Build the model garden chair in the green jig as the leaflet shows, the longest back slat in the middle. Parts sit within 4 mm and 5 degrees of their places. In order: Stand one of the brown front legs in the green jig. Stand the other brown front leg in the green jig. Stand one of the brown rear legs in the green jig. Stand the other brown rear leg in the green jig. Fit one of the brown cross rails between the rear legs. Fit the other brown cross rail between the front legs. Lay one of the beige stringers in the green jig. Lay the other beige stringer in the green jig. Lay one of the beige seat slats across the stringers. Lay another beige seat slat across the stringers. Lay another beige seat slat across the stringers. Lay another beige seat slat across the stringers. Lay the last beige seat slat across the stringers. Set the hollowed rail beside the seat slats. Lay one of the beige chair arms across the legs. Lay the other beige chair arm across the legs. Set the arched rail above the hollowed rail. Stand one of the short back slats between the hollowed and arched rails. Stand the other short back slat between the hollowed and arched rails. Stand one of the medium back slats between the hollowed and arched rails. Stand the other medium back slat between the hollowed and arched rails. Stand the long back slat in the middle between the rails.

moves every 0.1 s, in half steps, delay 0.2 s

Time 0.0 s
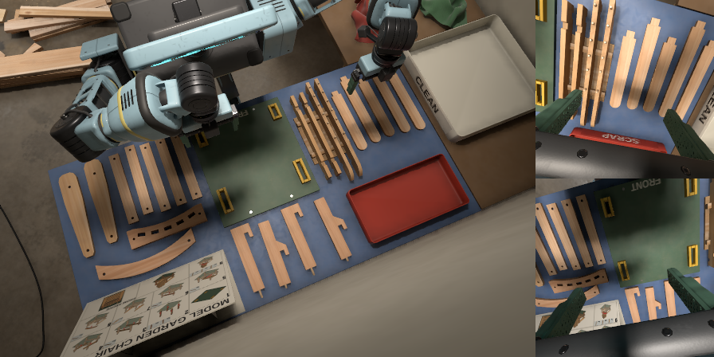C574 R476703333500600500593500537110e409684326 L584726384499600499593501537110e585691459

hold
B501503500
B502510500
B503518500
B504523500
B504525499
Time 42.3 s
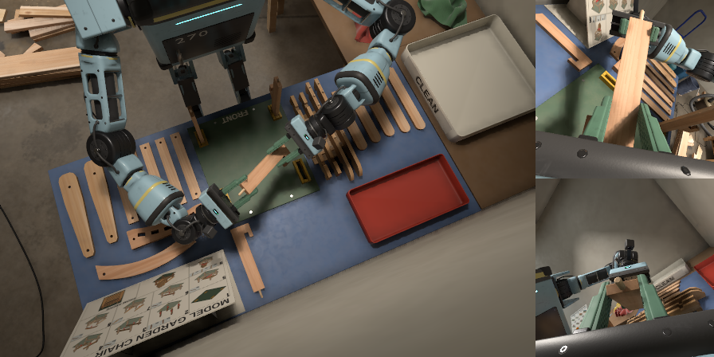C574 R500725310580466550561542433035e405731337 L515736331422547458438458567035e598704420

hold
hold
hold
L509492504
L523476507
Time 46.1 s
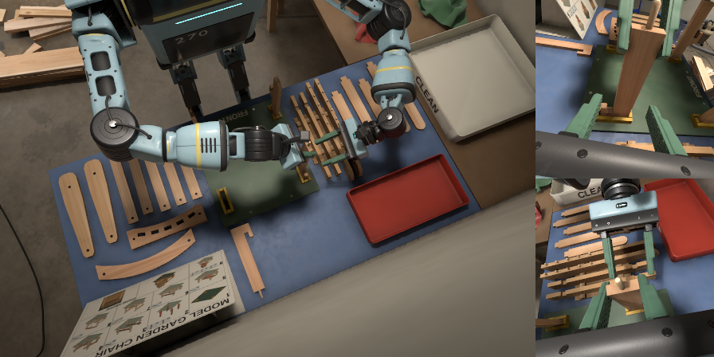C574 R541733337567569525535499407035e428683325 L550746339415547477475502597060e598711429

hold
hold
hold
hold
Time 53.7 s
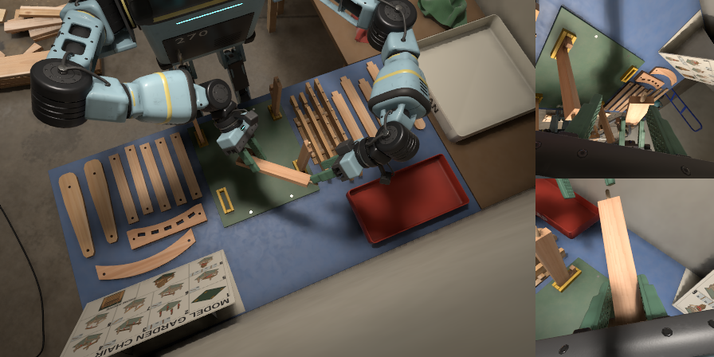C574 R506723321552564443460459418035e415648331 L542715314435575493452452426060e583677395

L495494496
L500498500
hold
L498502499
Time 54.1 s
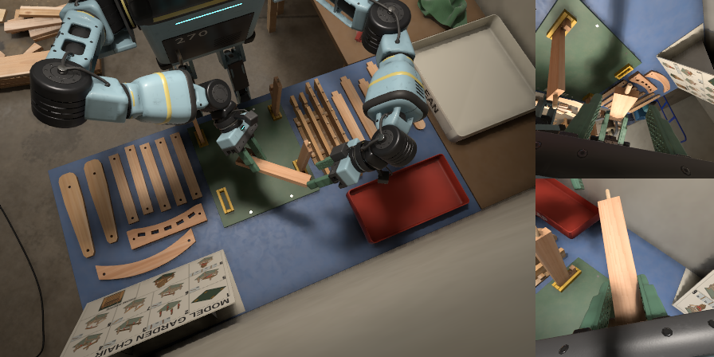C574 R506723321552564443460460418035e415648331 L539711311436577494460460418060e579674391

L490514498
L479524498
L475530498501502503500
L475530498e495508496
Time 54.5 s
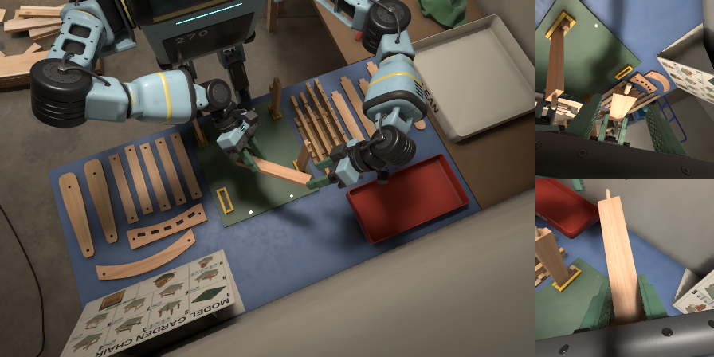C574 R506723321552564443460459418035e415648331 L538712311436576494459460418060e579675391

L477528497
L482522497
L489516500
hold
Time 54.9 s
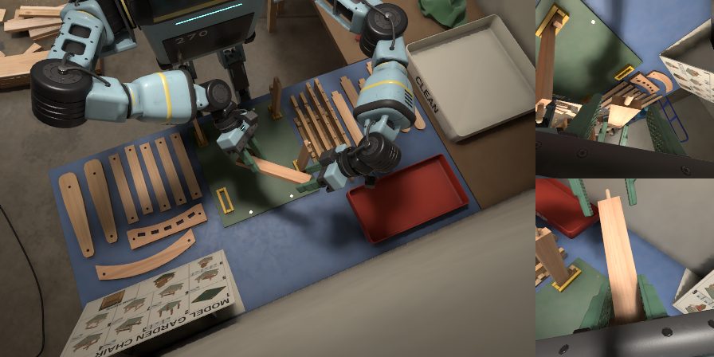C574 R506723321552564443460459418035e415648331 L532718311435576495459460418060e578677390

L500500500
L500500500500500500460
L500500500500500500460
L500500500500500500460
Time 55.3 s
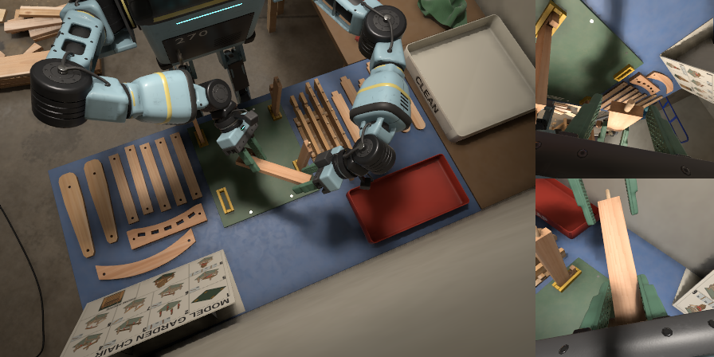C574 R506723321552564443460459418035e415648331 L531720311435576495459460418060e578678390

L500500500500500500460
hold
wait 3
R500500500500500500525
hold
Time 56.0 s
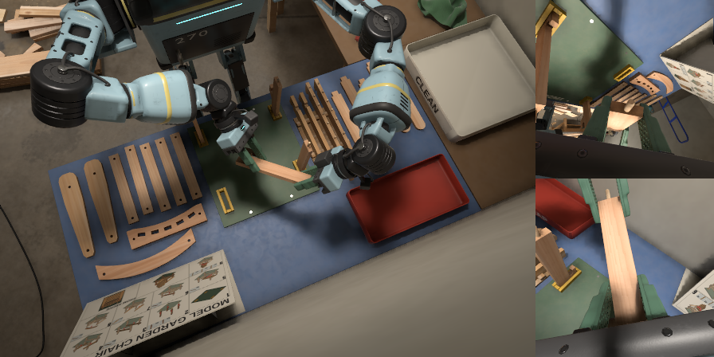C574 R506723321552564443460459418035e415648331 L531720311435576495459460418035e578678390

hold
hold
hold
hold
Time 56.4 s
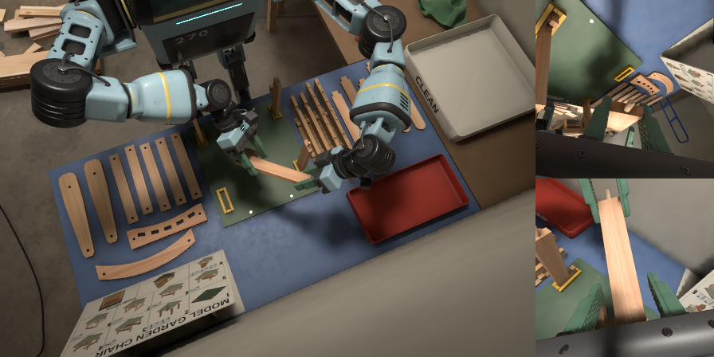C574 R506723321552564443460459418060e415648331 L531720311435576495459460418035e578678390

R498492506
R493476517
R485458526502498501500e477464514 L488498502496502498500
R474446531507494503500e459452522 L468498504491508496500
R460444529517486505500 L452498502480518496500
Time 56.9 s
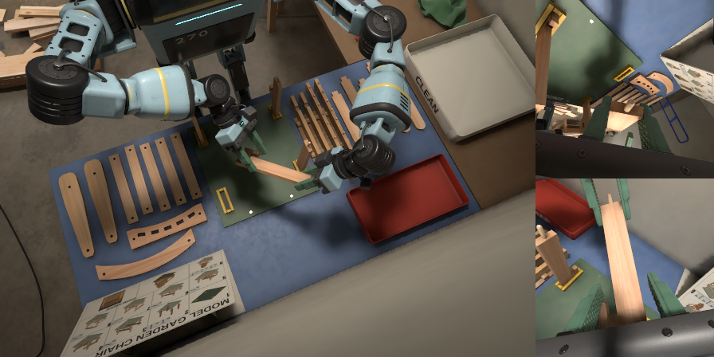C574 R505719323552564443460460418060e415646331 L531720311435576495459459418035e578678390

R444446525528476505500e377484514 L445500501468530493500
R437452522533472503500e364514509 L448500500462538493500
R438460524533472498500e374538507 L450498501458542491500
R439470527531472498500e390544511 L452498502457544493500
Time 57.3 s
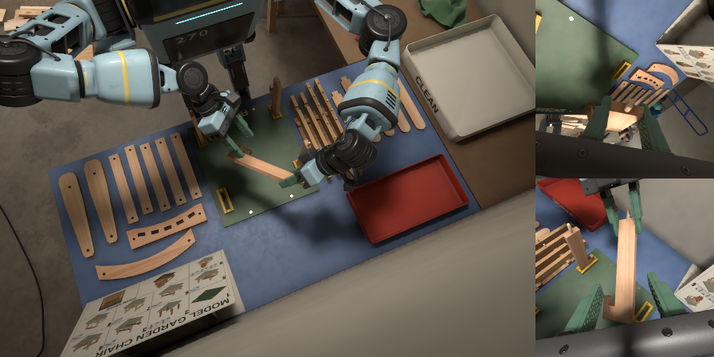C574 R495707329557573461472472408060e398639336 L520720311437577491444448436035e578677390

R438480531530474495500 L452498502457544493500
R434484529532474491500 L452496500458544491500
R426488528535472488500 L451496499458544491500
R419490523537472485500 L451496499458544491500
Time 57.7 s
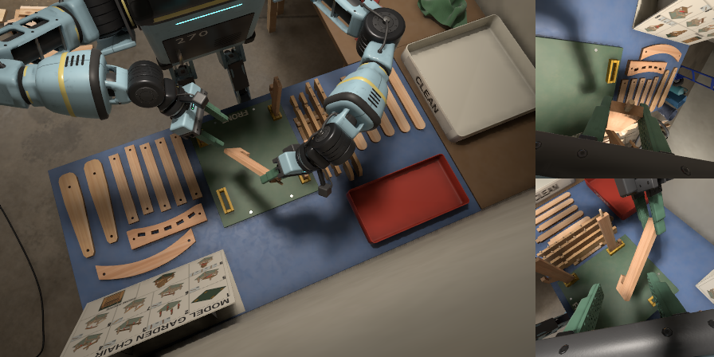C574 R482701336564576490491495401060e373647339 L510719312438577486426437477035e577679389

R416492515538474481500 L451496499458544491500
R422494507531478482500 L451496499458544491500
R436496502520486489500 L452496500458542491500
R459498500509494495500 L452496500457542493500
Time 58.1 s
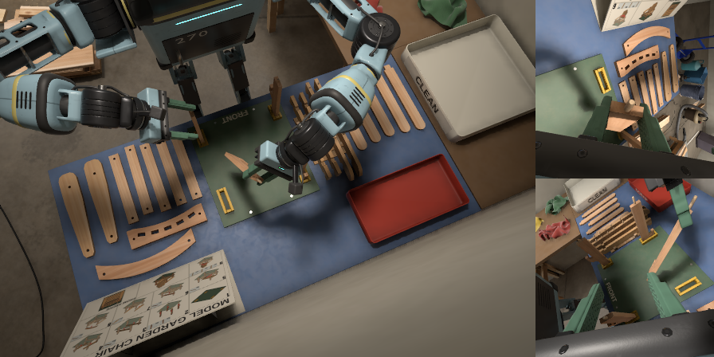C574 R464698340572565522511521403060e352666345 L499719312438576482422442524035e575680387

R483502499 L452496502457544493500
R496502498502498501500 L452498500456542491500
L452500500456542491500
L452506502458542491500
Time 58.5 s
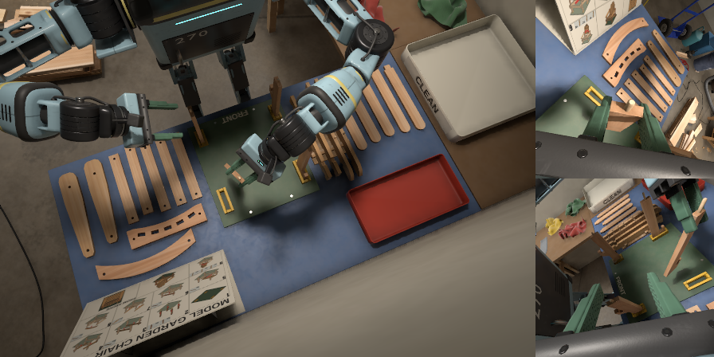C574 R457698341574561529517526405060e345672351 L488718312436574478434462565035e572683385

L454518503458540491500
L462528504464532494500
L478538502477520497500
L489532500488510497500
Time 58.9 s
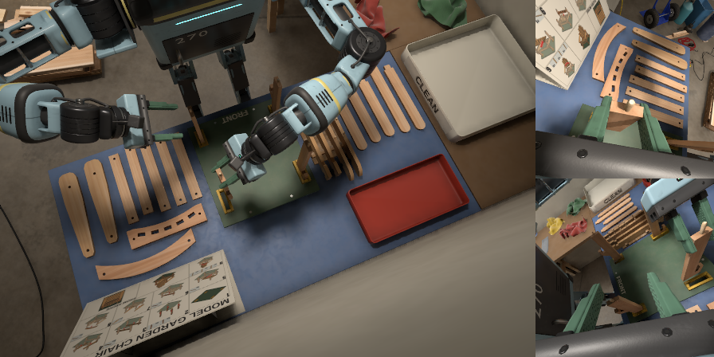C574 R457698340573561530517526405060e345672351 L478720312433570474456491590035e568687382

L496516500496504498500
hold
L500500500500500500500
hold
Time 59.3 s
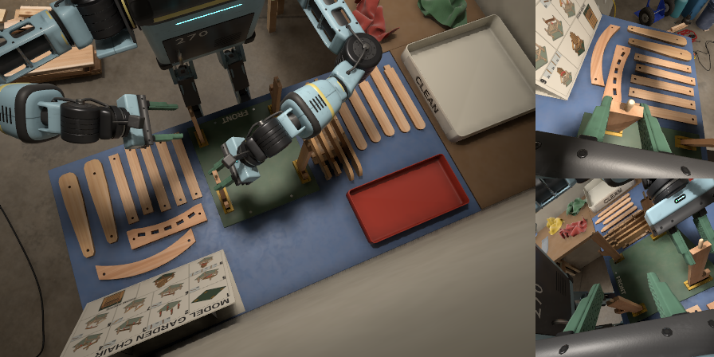C574 R457698340573561530517526405060e345672351 L475726312432569473463499593035e567691382

L500506500
L501514498
L501518498499500497500
L500518500
L500514500
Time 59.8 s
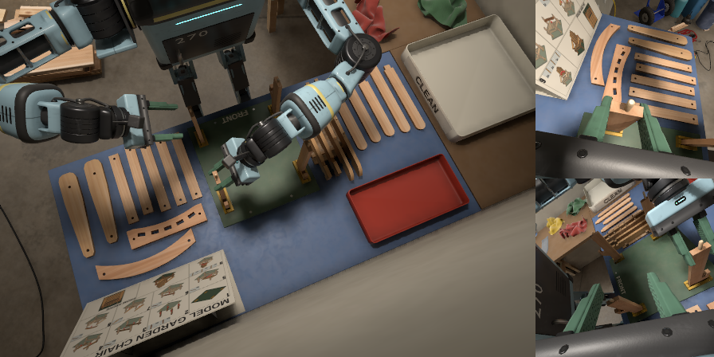C574 R457698340573561530517526405060e345672351 L475727312432569473463500593035e567692382

hold
hold
hold
L500504500
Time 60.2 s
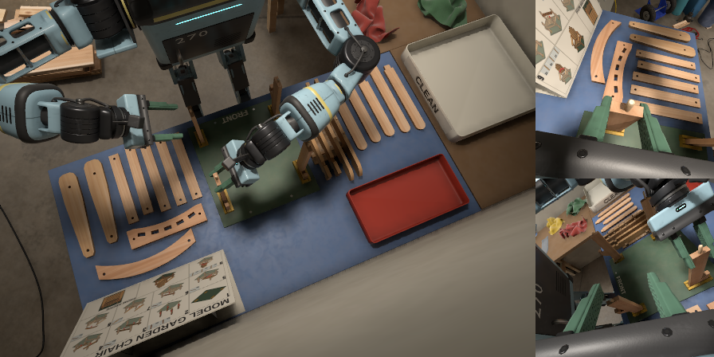C574 R457698340573561530517526405060e345672351 L475730312433569473463500593035e566693382

L500510500
L500512500e500500500
L500510500e500498500
L500506500
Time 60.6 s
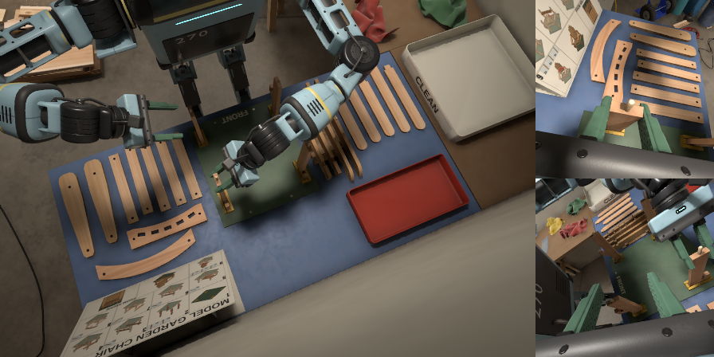C574 R457698340573561530517526405060e345672351 L475731312433569473463500593035e566694382

L500502500500500500526
hold
hold
hold
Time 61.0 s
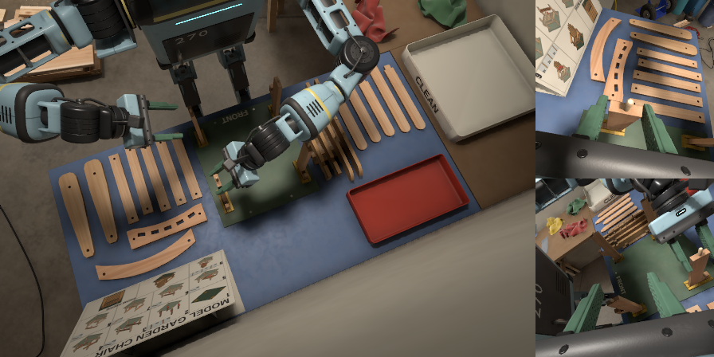C574 R457698340573561530517526405060e345672351 L475733312433569473463500593052e566694382

hold
hold
R504520491502500496500 L515486506
R509540482504500491500 L530470512
R515558474512502477500e496528498 L540460514
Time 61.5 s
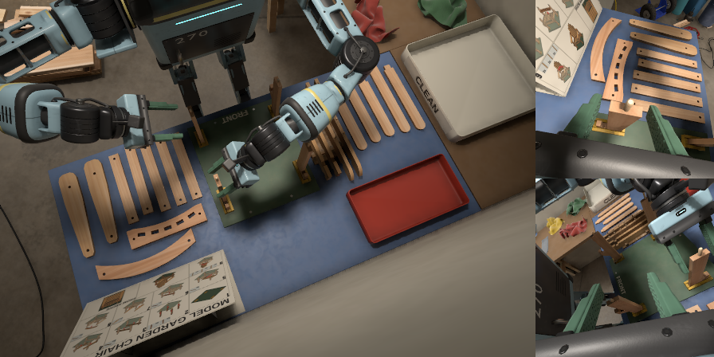C574 R457698340573561530517526405060e345672351 L475732312433569473463500593061e566694382

R517570468517504464500e499540497 L546462519503496499500
R513580464517510459500 L564476535510484497500
R507588466516516461500 L581492551518470494462
R496588472514522467500 L585512561525458491500
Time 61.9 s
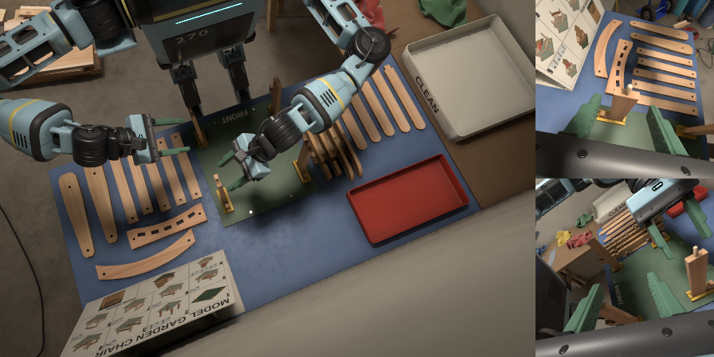C574 R459708336581549533520530407060e345678350 L482726315433569472462500593061e573690386

R481588477511526472500 L580530568530448491500
R463582485510532476500 L572542573530444491500
R453572494508532481500 L567546573528442490500e537474548
R457554500505524489500 L565546572527442487500
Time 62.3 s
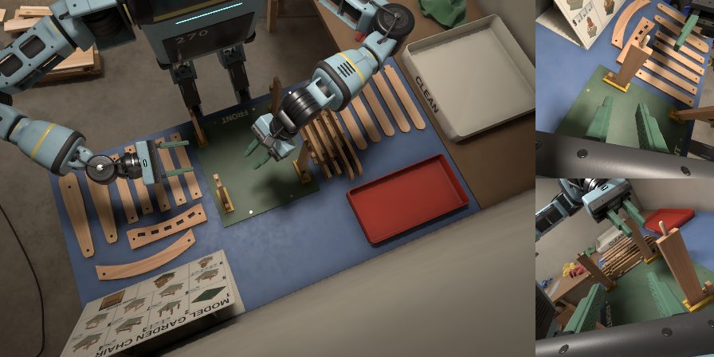C574 R458730329595520523515536408060e344691352 L502727328447578467435488575024e587683399

R468538504502512494500 L568546571524440488500
R484518502 L570548566522440488500
R496506500 L574550561522440488500
R500500500500500500500 L577550555519438486500e516504528
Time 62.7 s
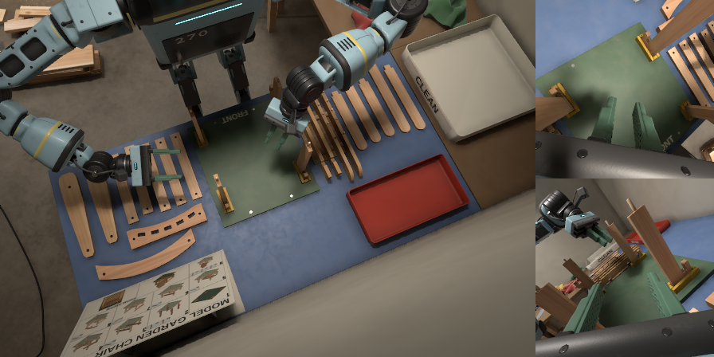C574 R449742328599510506502539408060e339696359 L517737344470589465408484537023e595679409

L579550554517438485500e513504527
L579550550515442485500e512512524
L577552545511450485500e513518527
L560550533506466490500
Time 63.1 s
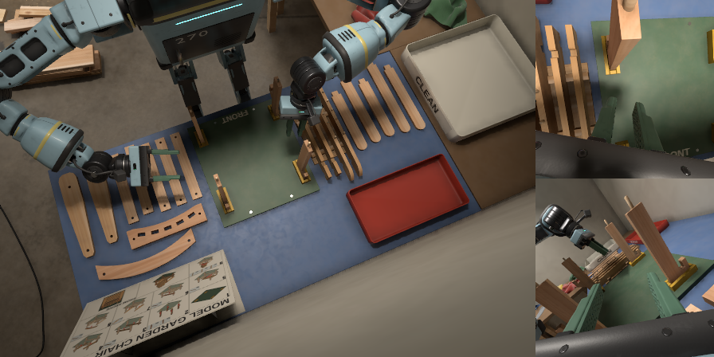C574 R448743328599510506502539408060e339696359 L534748356495595470401492489023e599681416

L538538522504484495500
L519524512
L506508502501500498500
hold
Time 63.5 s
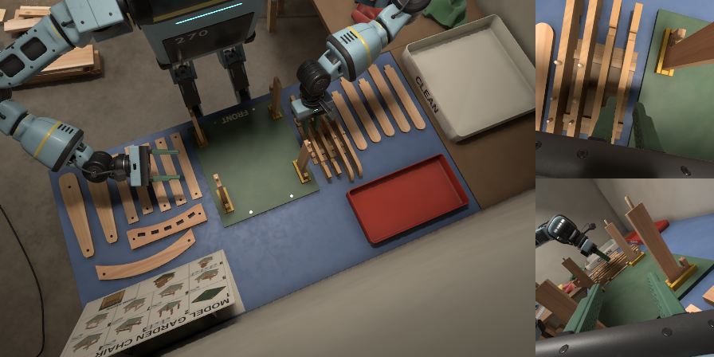C574 R448743328599510506502539408060e339696359 L547758364510597476407500463023e601685422

hold
L498516499
L499532497499498502500
L501536498
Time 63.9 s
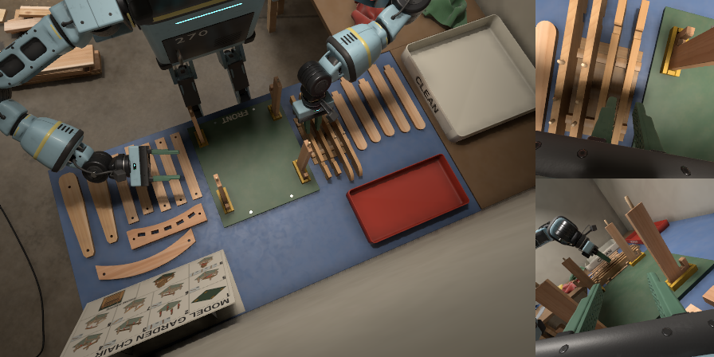C574 R448743328599510506502539408060e339696359 L548759364511597477407501463023e601686422

L501532498
L500532500
L499530502e496510494
L500528500
